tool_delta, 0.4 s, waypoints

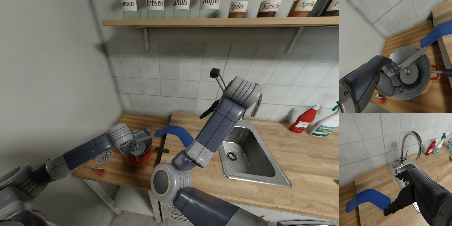R 189 302 417, -37 84 41, 83 9 56, 96, tips 15 -12 123, 21 106 124, 4 106 125, -13 107 122, -28 104 102. L -202 502 397, 0 100 3, 36 3 -93, 48, tips 15 -15 124, 24 -78 125, 6 -78 125, -10 -41 64, -22 -40 58. Base. Camera 1508, 0 59 81, 100 0 0

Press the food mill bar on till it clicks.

R500501500 L499503526497499500501t500500500i499499501m500499501r500501502l501500501 B500500500
